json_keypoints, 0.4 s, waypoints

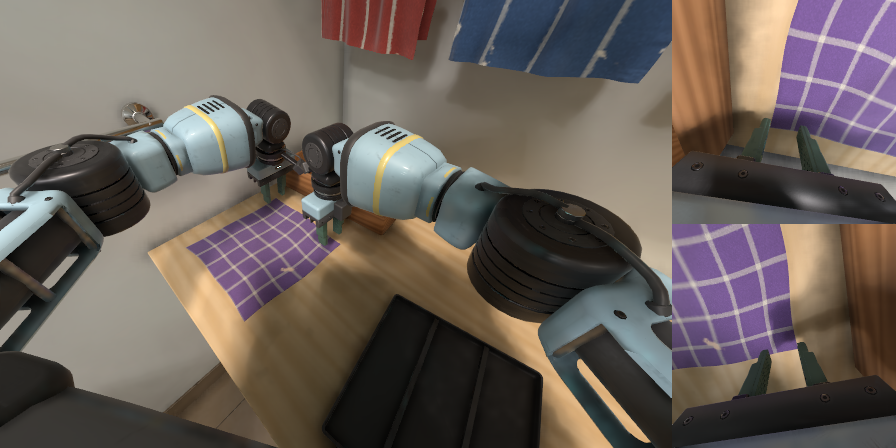R 575 107 43, -2 1 -100, 86 -50 -2, 38. L 690 292 39, 6 15 -99, -88 48 2, 38. Base. Head 12 45. Camera 215 17 445, 69 15 -71, 21 -98 0
{"right": {"points": [577.3, 106.5, 162.7, 550.5, 121.8, 43.3, 600.2, 92.8, 42.3]}, "left": {"points": [682.5, 274.0, 157.6, 664.8, 306.2, 39.8, 715.7, 278.4, 38.8]}, "base": [0.0, 0.0, 0.000], "head": [0.211, 0.784]}

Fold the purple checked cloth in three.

{"right": {"points": [578.6, 98.6, 135.0, 555.3, 121.5, 16.0, 604.8, 92.1, 14.5]}, "left": {"points": [688.5, 272.9, 131.6, 669.6, 306.5, 14.3, 720.4, 278.7, 12.5]}, "base": [0.1, 0.0, 0.000], "head": [0.209, 0.786]}
